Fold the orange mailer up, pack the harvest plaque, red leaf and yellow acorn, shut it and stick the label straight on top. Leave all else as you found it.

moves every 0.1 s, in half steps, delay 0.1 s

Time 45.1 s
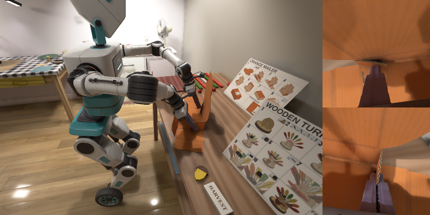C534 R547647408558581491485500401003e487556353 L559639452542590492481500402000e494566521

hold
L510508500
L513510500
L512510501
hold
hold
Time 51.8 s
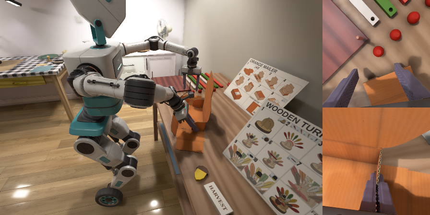C534 R548647408559581496485506401003e485557349 L554639509506600503594496465080e487564545

L511552499498486499500
L507548498
L504532498
hold
L506506499
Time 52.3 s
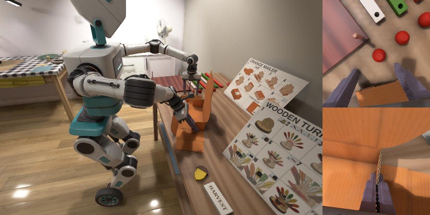C534 R548647408559581496485506401003e485557349 L555648509507600502596494471080e488568544

hold
hold
L501502486
L496498472498500499500
L491482473494500495500
L483466477487500490500
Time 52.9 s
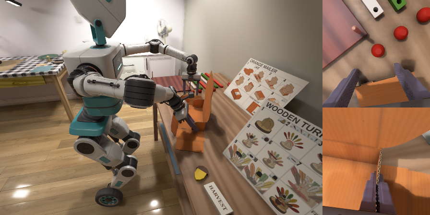C534 R548647408559581496485506401003e485557349 L554646506509600501596492472081e487567546

R500548503502498507500 L469456468484500482500
R499548504499500507500 L455456463481500475500
R499548504499500507500 L449464461478498473500
R499548502499500507500 L449472458477496474500
R499548502501502508500 L450476451477496474500
